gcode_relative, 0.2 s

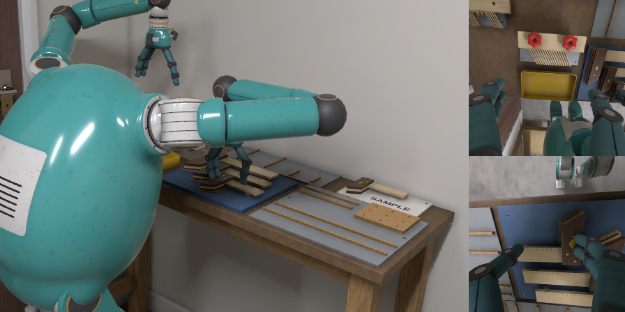R 333 -173 45, 0 -11 -99, 2 99 -11, 80, tips 0 -46 145, 12 51 147, -12 51 147. L 439 199 236, 0 0 -100, 0 -100 0, 126, tips 0 75 145, 12 -74 147, -12 -74 147. Base. Camera -854 -1062 640, 76 56 -34, 61 -79 5

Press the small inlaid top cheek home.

T1 G91 G1 X0.0 Y0.0 Z0.0 A0.0 B0.0 C0.0 S74.7
T1 M100 (index) 0.0 -2.6 -0.6
T1 M100 (middle) 0.0 -2.7 -0.6
